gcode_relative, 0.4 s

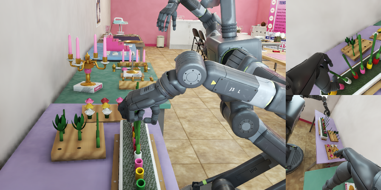R 289 -328 397, 0 0 -100, 50 86 0, 96, tips 15 -12 123, 21 106 124, 4 106 125, -13 107 122, -28 104 102. L 416 526 197, 12 -26 -96, -99 4 -13, 18, tips 17 -24 107, 17 -69 108, 6 -44 72, -10 -39 62, -22 -40 56. Base. Camera 385 1259 501, 2 -96 -29, -100 -3 3

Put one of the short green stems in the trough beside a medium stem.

T2 G91 G1 X-0.5 Y0.5 Z1.8 A0.0 B0.0 C0.0 S16.8
T2 M100 (thumb) -0.4 -0.9 -0.3
T2 M100 (ring) 0.0 0.3 2.6
T2 M100 (little) -0.4 0.1 1.6
